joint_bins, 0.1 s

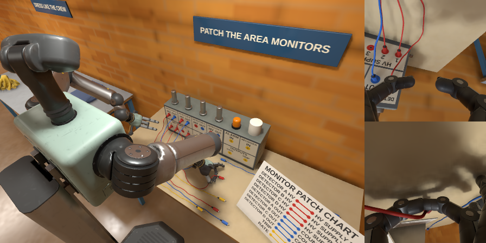R joints 63 10 -121 64 -69 -40 145, 514 -237 12, 27 -52 -81, 96 25 15, 0, tips 0 -10 129, 23 79 144, 0 1 130, -23 76 146. L joints 84 58 -119 126 -48 -56 70, 486 282 212, 56 12 -82, -27 96 -5, 27, tips 0 23 129, 23 -100 131, 0 -22 130, -23 -103 129. Torso joints 926. Base. Camera -70 -537 1071, 55 49 -68, 59 -80 -9

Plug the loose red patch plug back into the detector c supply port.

128 128 128 128 128 128 128 0 128 128 128 128 129 128 128 128 128 128 129 128 128 128 128 128 128 128 128 55 128 128 128 128 128 128 128 128 128 128 128 128 128 128 128 128
